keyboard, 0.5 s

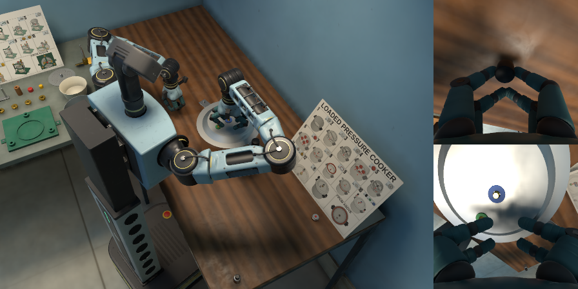R 45 1060 929, 0 100 0, 97 0 -23, 31, tips 19 -24 109, 19 24 109, -19 24 109, -19 -24 109. L -194 1237 1196, 0 100 1, 72 1 -69, 22, tips 18 18 130, 19 -20 131, -19 -5 125, -19 5 125. Base. Camera 1282, 0 78 62, 100 0 0

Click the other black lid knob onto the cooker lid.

L> d34 r87 s31 e8 x15
